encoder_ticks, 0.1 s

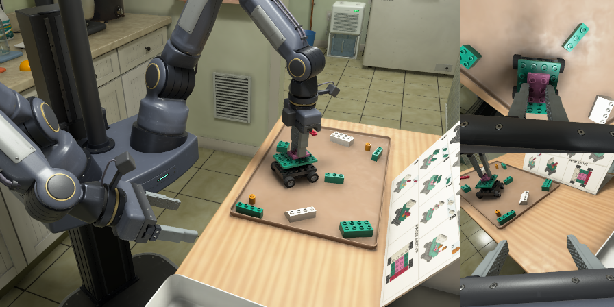R joints 31 27 23 116 54 37 -127, 467 -113 131, 33 80 -50, 92 -38 0, 87. L joints -7 23 -21 105 -15 50 60, 430 307 86, 0 0 -100, 89 -45 0, 24. Torso joints 522. Base. Camera 936 -464 609, -60 62 -51, 72 69 -1
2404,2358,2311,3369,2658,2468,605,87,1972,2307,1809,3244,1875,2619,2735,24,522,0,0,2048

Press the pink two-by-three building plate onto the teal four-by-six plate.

2404,2358,2311,3369,2658,2468,605,87,1975,2312,1809,3247,1876,2612,2734,0,522,0,0,2048
